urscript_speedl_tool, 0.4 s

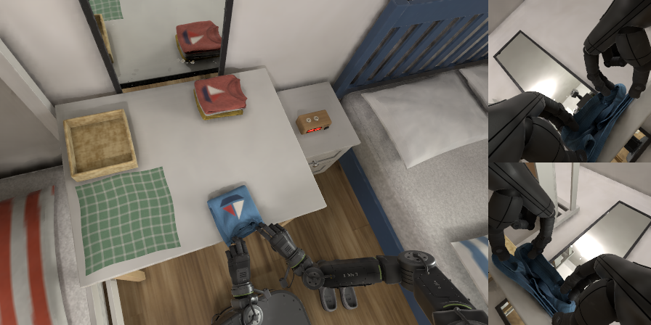R 195 924 171, -55 53 65, -46 -84 30, 23, tips 12 21 105, 20 56 105, 5 57 105, -8 34 56, -18 33 50. L 114 925 127, -25 53 81, 1 84 -55, 22, tips 13 -22 104, 20 -56 105, 6 -57 105, -8 -34 55, -18 -33 50. Base. Camera 1748, 14 91 39, 99 -15 0

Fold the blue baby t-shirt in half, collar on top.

speedl(in_tool([0.005, -0.018, -0.033, 0.00, 0.00, 0.00]), a=5) # right
rq_move(184) # right
set_thumb([0.000, 0.000, 0.000]) # right
set_index([0.000, 0.000, 0.000]) # right
set_middle([0.000, 0.000, 0.000]) # right
set_ring([0.000, 0.000, 0.000]) # right
set_little([0.000, 0.000, 0.000]) # right
speedl(in_tool([0.004, 0.018, -0.032, 0.00, 0.00, 0.00]), a=5) # left
rq_move(184) # left
set_thumb([0.000, 0.000, 0.000]) # left
set_index([0.000, 0.000, 0.000]) # left
set_middle([0.000, 0.000, 0.000]) # left
set_ring([0.000, 0.000, 0.000]) # left
set_little([0.000, 0.000, 0.000]) # left
set_base([0.000, 0.000, 0.000])
